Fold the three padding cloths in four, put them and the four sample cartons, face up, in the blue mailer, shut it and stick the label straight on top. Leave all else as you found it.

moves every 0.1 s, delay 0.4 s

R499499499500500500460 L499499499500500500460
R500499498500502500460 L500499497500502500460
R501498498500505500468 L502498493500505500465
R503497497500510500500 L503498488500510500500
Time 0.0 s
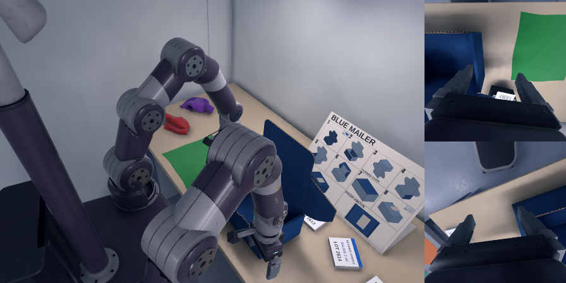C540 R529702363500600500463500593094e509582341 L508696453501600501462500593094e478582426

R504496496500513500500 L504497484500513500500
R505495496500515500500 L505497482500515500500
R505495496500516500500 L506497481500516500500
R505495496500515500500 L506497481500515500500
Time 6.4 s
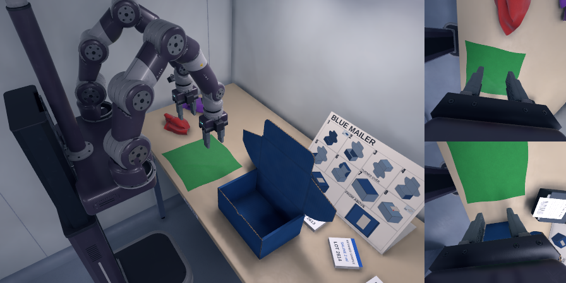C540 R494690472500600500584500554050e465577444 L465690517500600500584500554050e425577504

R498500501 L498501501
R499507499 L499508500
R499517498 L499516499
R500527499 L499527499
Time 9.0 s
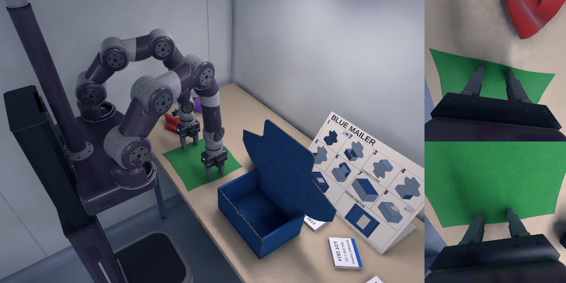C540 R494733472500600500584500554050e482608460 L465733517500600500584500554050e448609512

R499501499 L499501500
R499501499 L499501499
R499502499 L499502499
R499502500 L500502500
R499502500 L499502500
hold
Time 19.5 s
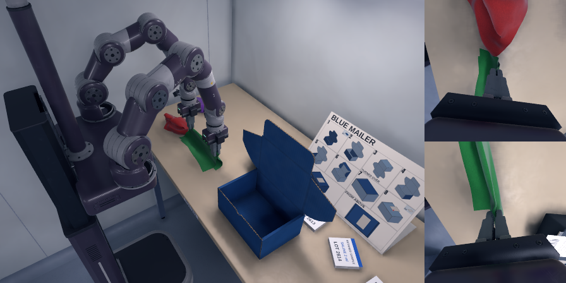C540 R495719489500600499584501554009e474599463 L466718534500600499584501554002e439598521

R512512508 L511513508
R512512508 L512512508
R512511508 L512511508
R513510508 L513509509
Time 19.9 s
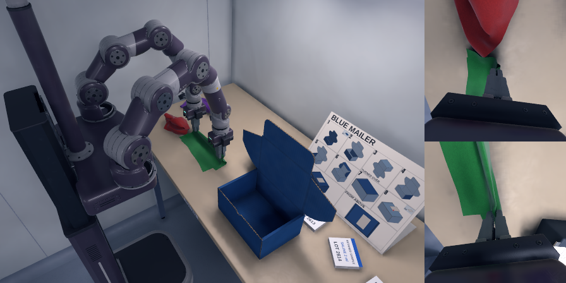C540 R501725492500600499584501554009e478606466 L472725537500600499584501554002e443604523

R513508509 L513508509
R510506507 L511506507
R508504505 L508503504
L504501502
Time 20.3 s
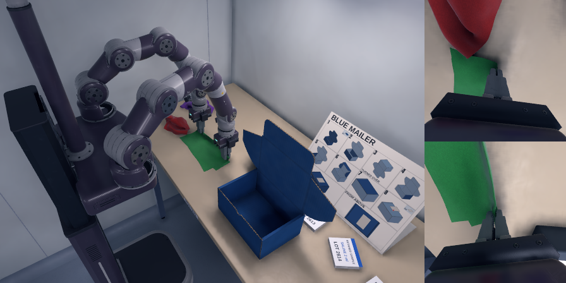C540 R507730496499600499584501554009e481614468 L477730541500600499584501554002e446612525

hold
hold
hold
R500500499500500500525 L499500499500500500532
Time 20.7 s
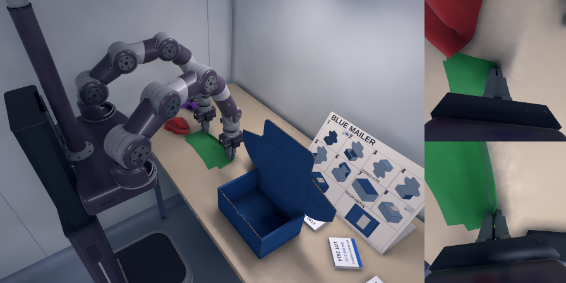C540 R511733499500600500584500554009e484619469 L482733544500600499584500554002e448617526

hold
hold
R499499499
hold
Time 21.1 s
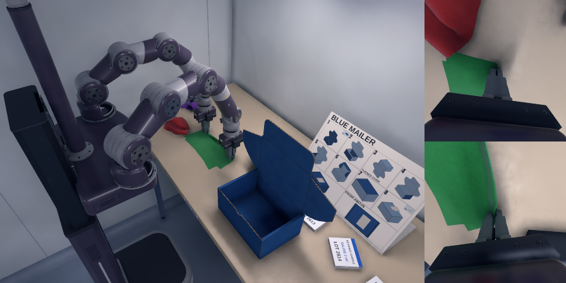C540 R511733499500600500584500554009e484619469 L482733544500600500584500554002e448617527

hold
hold
hold
hold
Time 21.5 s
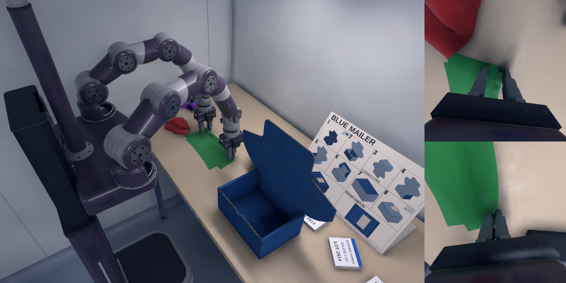C540 R511733499500600500584500554010e484619469 L482733544500600500584500554034e448617527

hold
R501490501 L501490500
R502479502 L502479501
R502469502500498500500 L501468502501498500500
R501464502500495500500 L499461503501495500500
R496466503500490500500 L493458505500491501500
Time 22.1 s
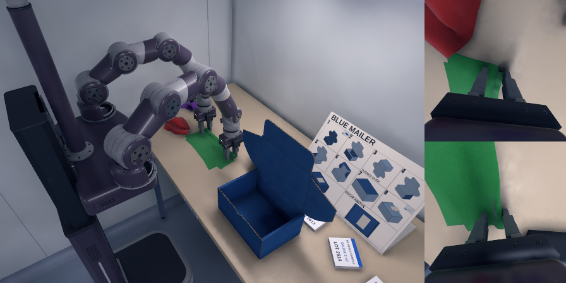C540 R511733499500600500584500554034e484619469 L482733544500600500584500554034e448617527

R491471505500486500500 L485459508500487501500
R487475507500485500500 L478463511500485500500
R484477508500486500500 L473465514500485500500
R483480508500486501500 L471467515500485501500
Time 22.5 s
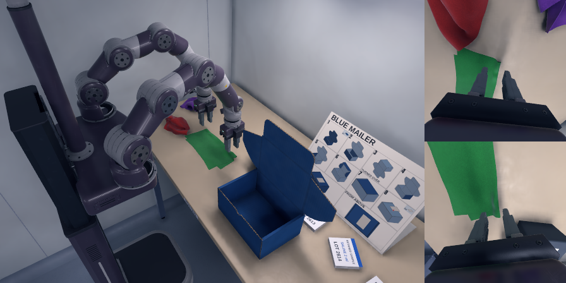C540 R512719500500600500581500559034e482610467 L482718546500600501581499559034e445608525

R482483508500485501500 L470470514500485501500
R484486509500485500500 L471474512500485501500
R485489508500484500500 L473479510500484501500
R487493507500484501500 L477484507500485501500
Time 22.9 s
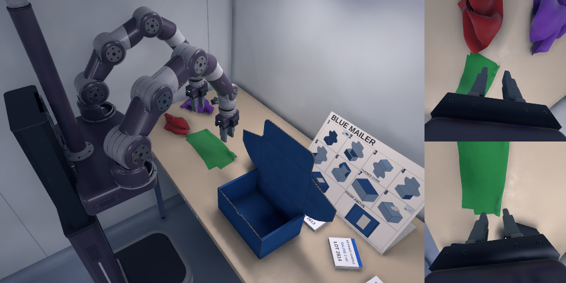C540 R506708504501600500566499575034e477602466 L473702551501600501566499575034e435594526

R490496505500484501500 L480488504500486501500
R491497504500484500500 L482490502500486501500
R491497505500484500500 L483490502500486500500
R491497504500484500500 L484490502500487500500
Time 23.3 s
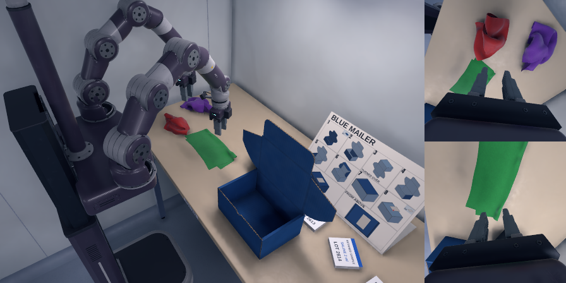C540 R499703508500600500545500589034e471598467 L461692557500600501546499589034e425585526

R492497504500484500500 L484492501500487501500
R492497504500485500500 L484492501500487501500
R493498504500485500500 L485493501500487500500
R493498504501484500500 L486493501500486500500
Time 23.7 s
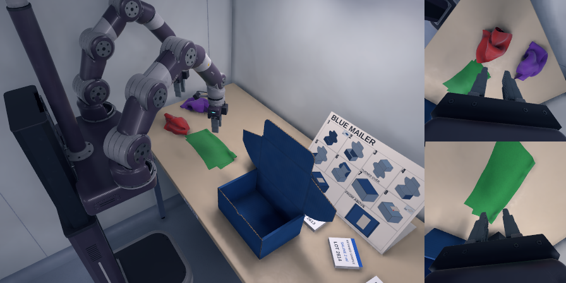C540 R496702511500600500522500598034e469597468 L453687559501600500527499596034e419580526

R493498504501484500500 L486494500500486501500
R493498503500484500500 L487494499500487501500
R494498503500484500500 L487495498500487500500
R495498502500484501500 L488495498500487500500
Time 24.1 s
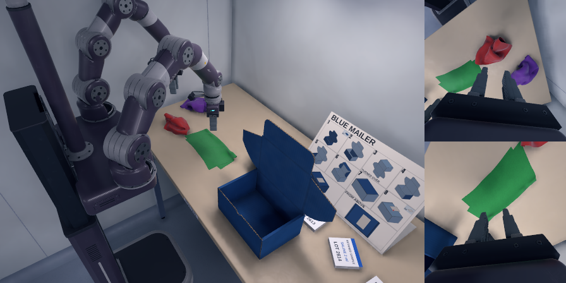C540 R493701513500600500501500600034e467597469 L447685560500600500509500600034e414577525

R495498502500484501500 L489496497500487500500
R496499502500484500500 L490497496500487501500
R497499501500485500500 L491498496500487501500
R498499500500488500500 L493498496500490500500
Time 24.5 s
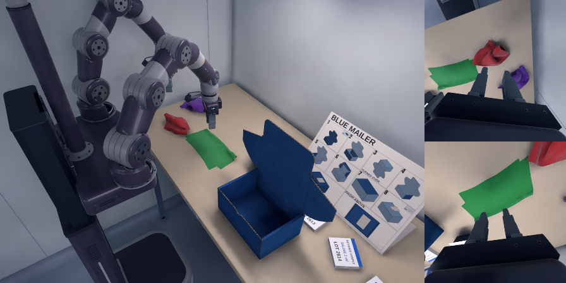C540 R490701515500600500473500596034e465597470 L440682560500600500485500599034e410575524

R499500500500492500500 L495498496501493500500
R499500499500496500500 L497499497500496500500
hold
L500499499
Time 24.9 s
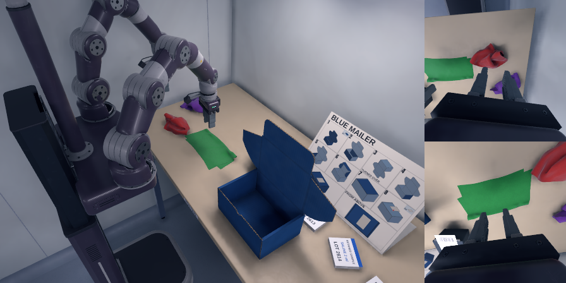C540 R488700517500600500451500587034e464597471 L436682560500600500466500594034e407574523

R500499499501500500500
hold
R500499498500500500500
hold
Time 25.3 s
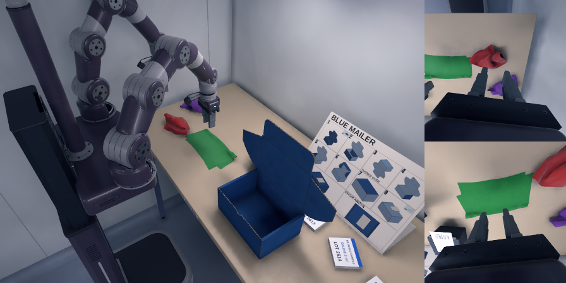C540 R488701517500600500446500584034e464597471 L435682559500600500462500592034e406573522

hold
hold
R500499498 L500499498
L500499497
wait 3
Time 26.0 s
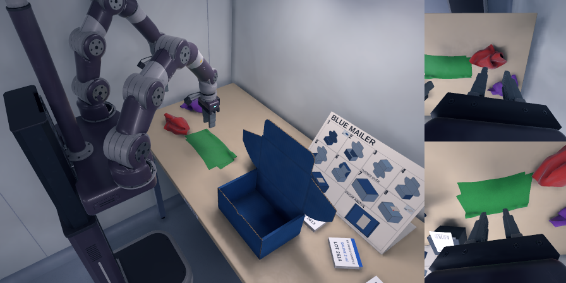C540 R488700517500600500446500584034e464597471 L435682559500600500462500592034e406573522

R500499496500503500493 L503499498501503500493
R500499494500508500500 L506499496501506500500
R501499492500512500500 L508500494500510500493
R501499490500515500500 L510501493500513500500
R501500489500516500500 L511502493500515500494
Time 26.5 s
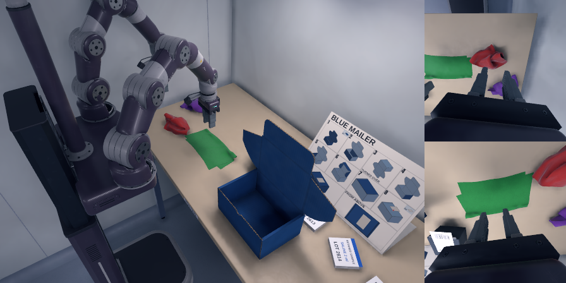C540 R488700517500600500446500584034e464597471 L435682559500600500462500592034e406573522

R501501489500516500500 L511503493500515500500
R500501489500516500500 L511504493500514500500
R500501489500516500500 L511505492500514500500
R501502489500517500500 L511506491500514499500
